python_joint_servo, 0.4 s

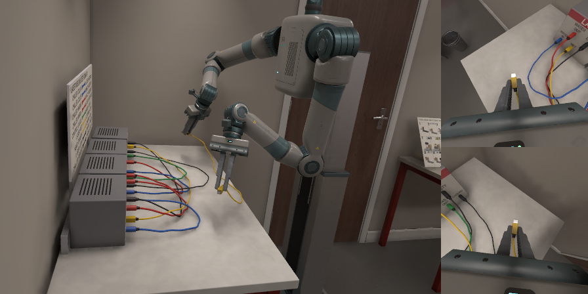R joints 55 61 -100 130 29 -94 137, 427 -414 145, 26 -43 -86, -85 -52 0, 15. L joints -6 -8 -10 129 -40 -108 52, 417 265 145, 23 45 -86, 88 -47 0, 15. Torso joints 917. Base. Camera 720 1260 598, -26 -92 -29, -96 24 11
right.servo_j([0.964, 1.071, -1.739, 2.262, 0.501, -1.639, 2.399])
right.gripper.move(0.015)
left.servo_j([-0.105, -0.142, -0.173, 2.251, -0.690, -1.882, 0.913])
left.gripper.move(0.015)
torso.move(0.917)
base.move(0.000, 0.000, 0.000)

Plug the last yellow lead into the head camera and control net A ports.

right.servo_j([1.042, 1.059, -1.755, 2.221, 0.489, -1.524, 2.158])
right.gripper.move(0.000)
left.servo_j([0.037, -0.150, -0.408, 2.098, -0.664, -1.920, 0.933])
left.gripper.move(0.000)
